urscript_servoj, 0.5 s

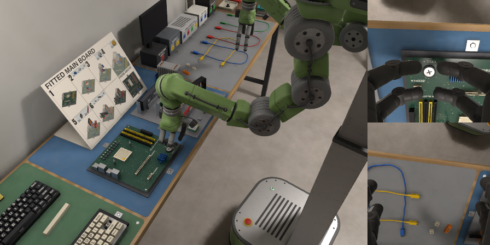R joints 6 -20 83 53 113 156 -3, 479 -236 184, 0 0 -100, -34 94 0, 126, tips 18 -74 147, 18 74 147, -18 74 147, -18 -74 147. L joints 27 -15 41 86 123 144 18, 401 362 64, 0 0 -100, -20 98 0, 16, tips 18 16 131, 18 -16 130, -18 -14 131, -18 14 131. Torso joints 759. Base. Camera -147 958 930, 46 -56 -69, -78 -63 -2
servoj([0.0965, -0.3467, 1.4451, 0.9218, 1.9703, 2.7217, -0.0461]) # right
rq_move(0) # right
set_thumb([0.018, -0.074, 0.147]) # right
set_index([0.018, 0.074, 0.147]) # right
set_middle([-0.018, 0.074, 0.147]) # right
set_ring([-0.018, -0.074, 0.147]) # right
servoj([0.4733, -0.2690, 0.7120, 1.4951, 2.1473, 2.5083, 0.3117]) # left
rq_move(223) # left
set_thumb([0.018, 0.016, 0.131]) # left
set_index([0.018, -0.016, 0.130]) # left
set_middle([-0.018, -0.014, 0.131]) # left
set_ring([-0.018, 0.014, 0.131]) # left
set_torso([0.759])
set_base([0.000, 0.000, 0.0000])

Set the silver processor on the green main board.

servoj([0.0965, -0.3467, 1.4433, 0.9233, 1.9714, 2.7209, -0.0453]) # right
servoj([0.2768, -0.3005, 0.6815, 1.5661, 2.1320, 2.5321, 0.4910]) # left
rq_move(199) # left
set_thumb([0.018, 0.021, 0.131]) # left
set_index([0.018, -0.021, 0.131]) # left
set_middle([-0.018, -0.021, 0.131]) # left
set_ring([-0.018, 0.020, 0.131]) # left
